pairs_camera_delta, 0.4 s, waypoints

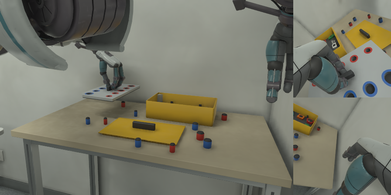R 307 -19 557, -2 97 25, 58 -19 79, 119, tips 21 -14 152, 30 130 154, 6 130 155. L -165 -58 1109, 0 97 24, -93 -9 36, 8, tips 22 -43 153, 30 -71 155, 5 -72 154. Base. Camera 351, 2 -97 -25

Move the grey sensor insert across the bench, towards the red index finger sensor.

R: position x=+0 y=+0 z=+0 rotation rx=-0.1 ry=+0.0 rz=-0.1 | L: position x=-97 y=+21 z=+62 rotation rx=-0.2 ry=+0.7 rz=+0.3 grip=-8 thumb thumb_x=+3 thumb_y=-29 thumb_z=-12 index index_x=-1 index_y=+20 index_z=-8 middle middle_x=+1 middle_y=+10 middle_z=-4 | base forward=+0 left=+0 turn_left=+0.0
